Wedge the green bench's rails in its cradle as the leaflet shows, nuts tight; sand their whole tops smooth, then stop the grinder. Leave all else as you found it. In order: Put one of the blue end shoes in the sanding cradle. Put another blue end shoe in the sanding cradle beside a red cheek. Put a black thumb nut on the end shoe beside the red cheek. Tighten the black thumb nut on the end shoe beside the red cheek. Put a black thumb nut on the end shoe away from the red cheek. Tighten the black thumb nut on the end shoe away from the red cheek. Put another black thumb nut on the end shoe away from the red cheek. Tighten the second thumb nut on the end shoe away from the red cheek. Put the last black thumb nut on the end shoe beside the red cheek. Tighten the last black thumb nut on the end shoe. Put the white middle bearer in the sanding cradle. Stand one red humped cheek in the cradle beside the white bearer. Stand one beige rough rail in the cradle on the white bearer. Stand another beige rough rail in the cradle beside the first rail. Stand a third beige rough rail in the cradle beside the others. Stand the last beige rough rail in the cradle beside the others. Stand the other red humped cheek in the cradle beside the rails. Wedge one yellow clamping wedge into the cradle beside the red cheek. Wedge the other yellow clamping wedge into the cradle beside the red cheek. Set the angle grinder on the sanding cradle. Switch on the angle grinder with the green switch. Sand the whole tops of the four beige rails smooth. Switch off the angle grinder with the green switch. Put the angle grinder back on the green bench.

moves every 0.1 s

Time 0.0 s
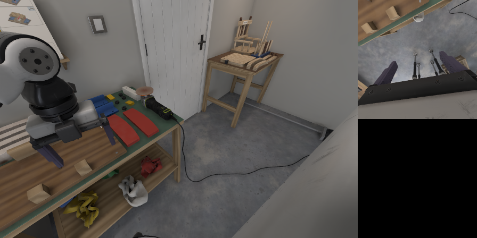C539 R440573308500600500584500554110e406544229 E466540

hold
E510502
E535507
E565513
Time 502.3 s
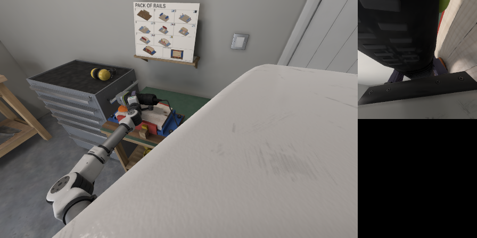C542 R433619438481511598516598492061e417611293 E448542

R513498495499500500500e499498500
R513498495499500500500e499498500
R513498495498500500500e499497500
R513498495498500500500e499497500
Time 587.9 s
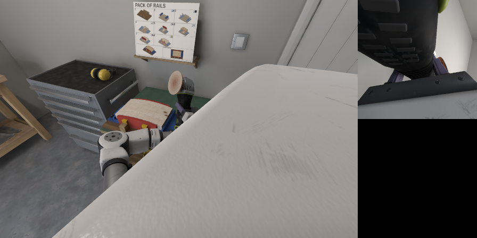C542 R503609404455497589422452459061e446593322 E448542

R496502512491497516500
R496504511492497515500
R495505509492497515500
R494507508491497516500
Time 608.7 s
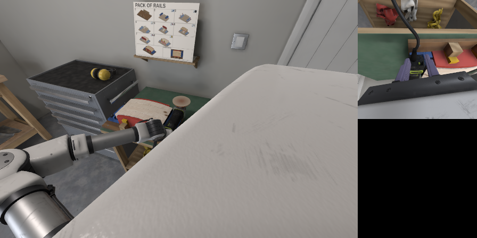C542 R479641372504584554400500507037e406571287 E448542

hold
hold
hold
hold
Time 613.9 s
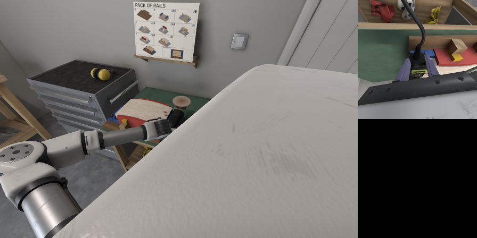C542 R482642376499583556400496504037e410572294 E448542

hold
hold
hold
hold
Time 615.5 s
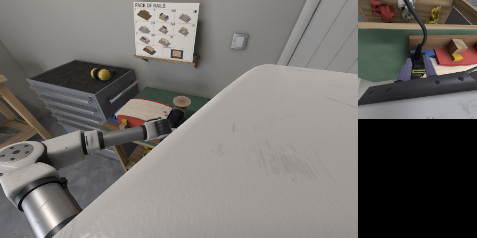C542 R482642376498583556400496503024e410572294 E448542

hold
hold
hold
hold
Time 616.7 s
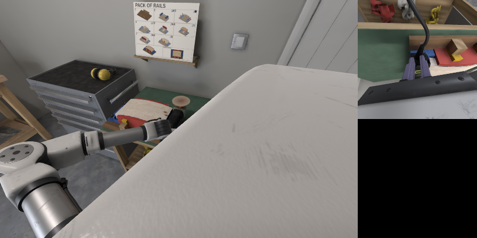C542 R482642376499583556400496503014e410573294 E448542

hold
hold
R499499498500500500511
R497498494
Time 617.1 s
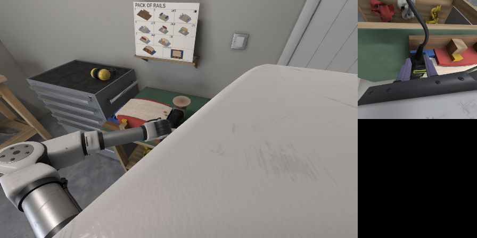C542 R482642376499583556400496503037e410572294 E448542

R496497490
R497497489
R497498492
hold
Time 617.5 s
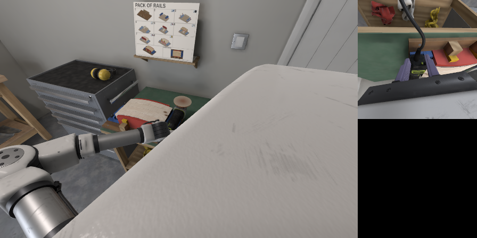C542 R480641372499583556400496503037e408572290 E448542

hold
hold
hold
hold
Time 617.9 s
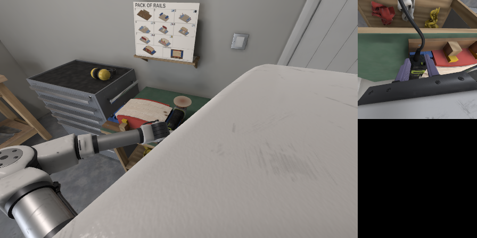C542 R480641372499583556400496503037e408572290 E448542

hold
hold
hold
hold
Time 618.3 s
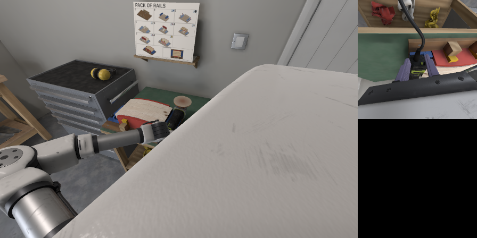C542 R480641372499583556400496503037e408572290 E448542

hold
hold
hold
hold
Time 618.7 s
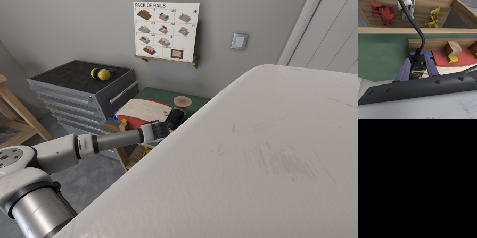C542 R480641372499583556400496503037e408572290 E448542

hold
hold
hold
hold
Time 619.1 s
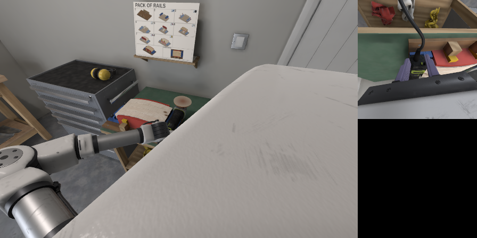C542 R480641372499583556400496503037e408572290 E448542

hold
hold
hold
hold
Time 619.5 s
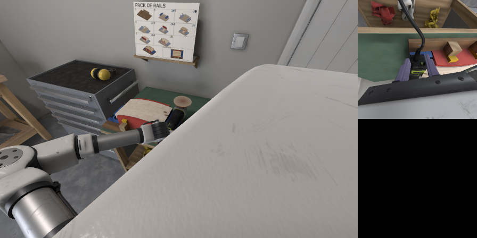C542 R480641372499583556400496503037e408572290 E448542

hold
hold
hold
hold
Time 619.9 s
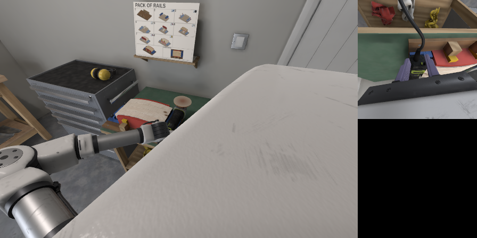C542 R480641372499583556400496503037e408572290 E448542

hold
hold
hold
hold
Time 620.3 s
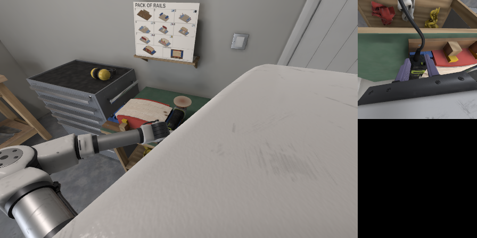C542 R480641372499583556400496503037e408572290 E448542

hold
hold
hold
hold
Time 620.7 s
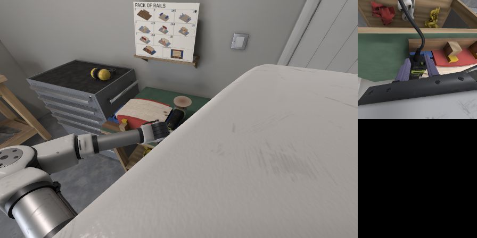C542 R480641372499583556400496503037e408572290 E448542

hold
hold
hold
hold
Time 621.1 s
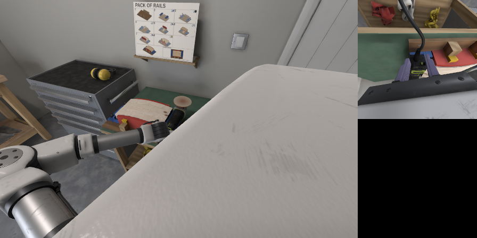C542 R480641372499583556400496503037e408572290 E448542

hold
hold
hold
R500501502501501501500
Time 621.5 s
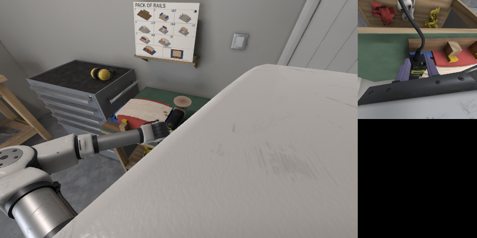C542 R480641372499583556400496503037e408572290 E448542

R500502505501502502500
R501503505501502503500
R501503505501501503500
R500502504
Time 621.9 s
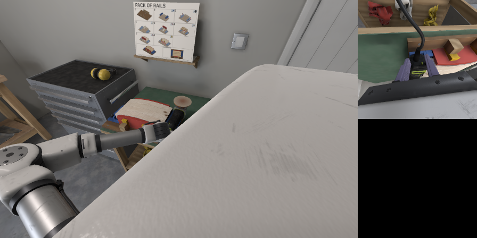C542 R480642374497582558400492506037e409572292 E448542

R500501503500501501500
R501500503500501501500
R501500503
R501500503
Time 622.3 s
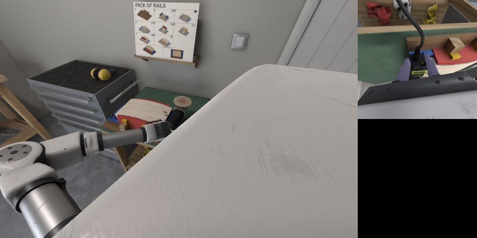C542 R481642376496582558401491507037e410572293 E448542

R501500502
R501500502
R501500502
R501500503
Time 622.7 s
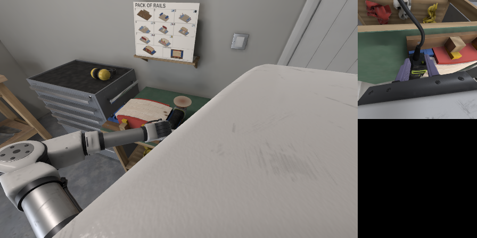C542 R481642377496582558401491506037e410572294 E448542

R501500503
R500500500
hold
R499501499
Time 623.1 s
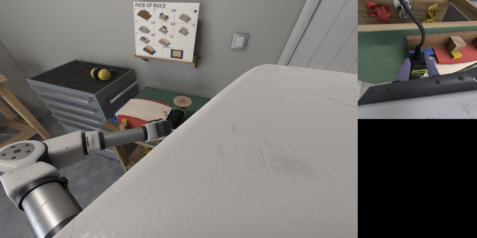C542 R481642377496582558401491506037e410572294 E448542

hold
hold
R500500500
hold
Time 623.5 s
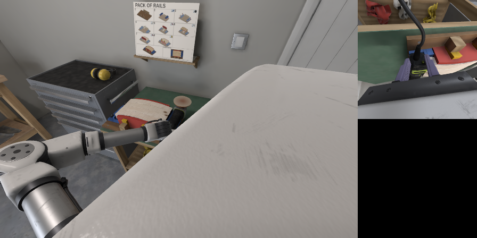C542 R481642377496581558401491506038e410572294 E448542

hold
hold
R500500501
R500500502500500500476
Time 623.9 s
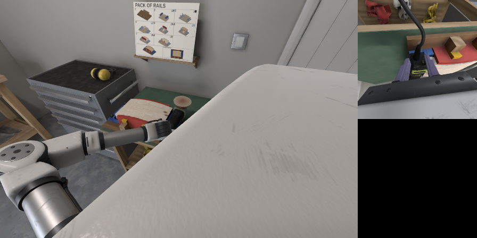C542 R481642377496582558401491506037e410572294 E448542

hold
hold
hold
hold
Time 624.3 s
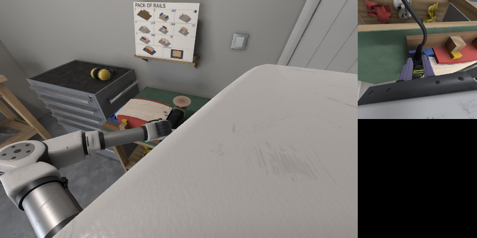C542 R481642377496582558401491506025e410572294 E448542

hold
hold
hold
hold
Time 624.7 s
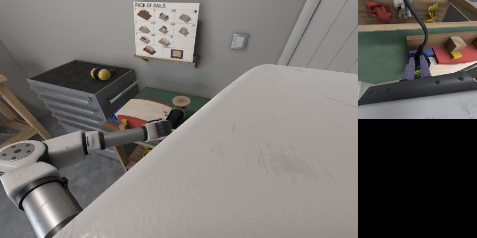C542 R481642377496582558401491506015e410572294 E448542

hold
hold
R501500501500500500512
hold
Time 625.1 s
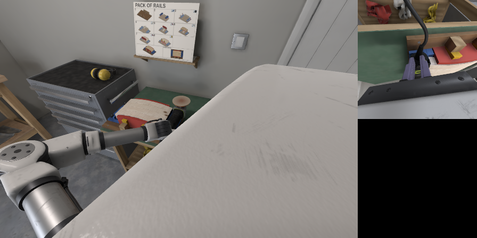C542 R481642377496582558401491506014e410572294 E448542

hold
hold
R500500500
hold
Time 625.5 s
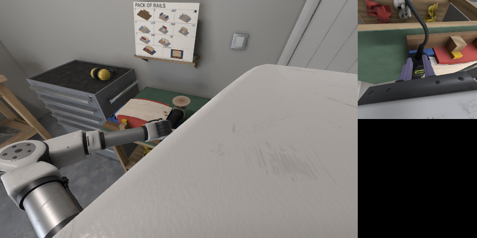C542 R481642377496582558401491506026e410572294 E448542

R499499497500500500511
R497498493
R496497490
R496497490
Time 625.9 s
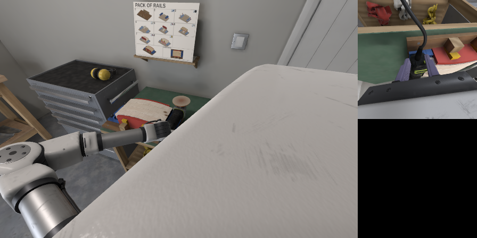C542 R481642375496582558401491506037e409572292 E448542

R497498492
R498499496500499500500
hold
hold
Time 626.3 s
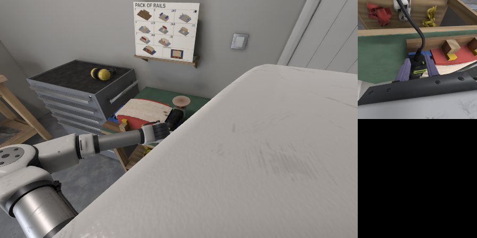C542 R479641372496582558401491506037e408571291 E448542

hold
hold
hold
hold
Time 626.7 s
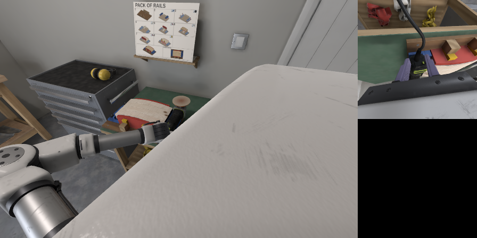C542 R479641372496582558401491506037e408571291 E448542

hold
hold
hold
hold
